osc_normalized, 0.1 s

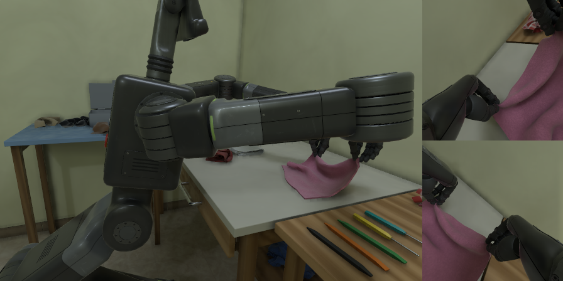R 650 -103 915, 6 1 -100, 98 18 6, 0, tips 15 40 124, 23 52 126, 2 49 126, -12 47 121, -28 49 110. L 671 85 860, 6 -2 -100, -96 26 -6, 0, tips 14 -38 124, 22 -49 125, 4 -51 125, -12 -47 121, -28 -49 109. Base. Camera 22 -654 1139, 27 93 -26, 96 -27 4

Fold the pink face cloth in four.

[-0.004, 0.001, 0.012, 0.000, 0.000, 0.000, 1.00, 0.000, 0.000, 0.000, 0.000, 0.000, 0.000, 0.000, 0.000, 0.000, 0.000, 0.000, 0.000, 0.000, 0.000, 0.000, -0.027, 0.030, 0.064, 0.000, 0.000, 0.022, 1.00, 0.000, 0.000, 0.000, 0.000, 0.000, 0.000, 0.000, 0.000, 0.000, 0.000, 0.000, 0.000, 0.000, 0.000, 0.000, 0.000, 0.000, 0.000]
